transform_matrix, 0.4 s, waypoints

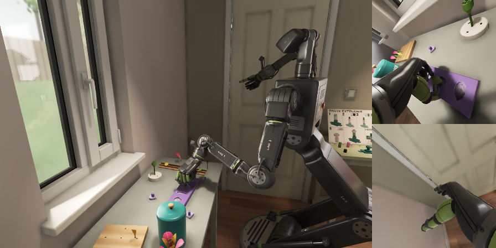R 434 -288 464, 93 14 -35, 5 -97 -25, 96, tips 15 -12 123, 21 106 124, 4 106 125, -13 107 122, -28 104 102. L 378 427 35, -3 3 -100, -37 -93 -2, 14, tips 17 -26 107, 17 -66 108, 6 -44 69, -10 -41 62, -21 -40 56. Base. Camera -188 1086 577, 62 -73 -27, -77 -64 -2
right matrix: 0.374 0.046 0.926 0.434 -0.219 -0.966 0.136 -0.288 0.901 -0.253 -0.351 0.464; gripper: 0.096; thumb: 0.015 -0.012 0.123; index: 0.021 0.106 0.124; middle: 0.004 0.106 0.125; ring: -0.013 0.107 0.122; little: -0.028 0.104 0.102
left matrix: 0.930 -0.367 -0.032 0.378 -0.366 -0.930 0.033 0.427 -0.042 -0.019 -0.999 0.035; gripper: 0.014; thumb: 0.017 -0.026 0.107; index: 0.017 -0.066 0.108; middle: 0.006 -0.044 0.069; ring: -0.010 -0.041 0.062; little: -0.021 -0.040 0.056
base: 0.000 0.000 0.000

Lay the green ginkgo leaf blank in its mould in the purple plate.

right matrix: 0.374 0.046 0.926 0.435 -0.219 -0.966 0.136 -0.288 0.901 -0.253 -0.351 0.465
left matrix: 0.916 -0.399 -0.031 0.383 -0.398 -0.917 0.034 0.428 -0.042 -0.019 -0.999 0.021; gripper: 0.011; thumb: 0.017 -0.028 0.107; index: 0.017 -0.063 0.107; middle: 0.006 -0.043 0.070; ring: -0.010 -0.040 0.063
base: -0.001 0.001 0.001
